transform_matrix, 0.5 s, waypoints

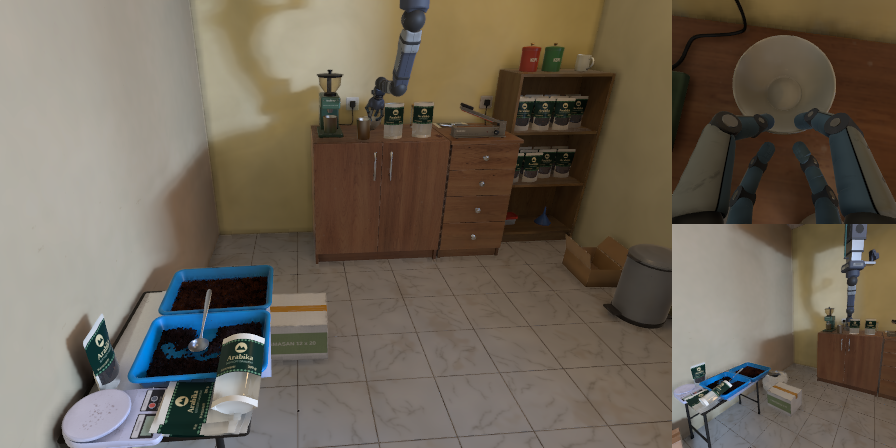R 267 461 413, 26 44 -86, 30 -88 -36, 37, tips 0 -27 146, 27 0 147, 0 27 147, -27 0 147. Base. Camera -1713 -1310 912, 62 66 -42, 73 -68 0
matrix: 0.916 0.304 0.262 0.267 0.166 -0.881 0.443 0.461 0.366 -0.362 -0.857 0.413; gripper: 0.037; thumb: 0.000 -0.027 0.146; index: 0.027 0.000 0.147; middle: 0.000 0.027 0.147; ring: -0.027 0.000 0.147
base: 0.000 0.000 0.000

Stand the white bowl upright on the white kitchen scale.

matrix: 0.915 0.311 0.258 0.272 0.173 -0.879 0.445 0.473 0.365 -0.363 -0.857 0.371
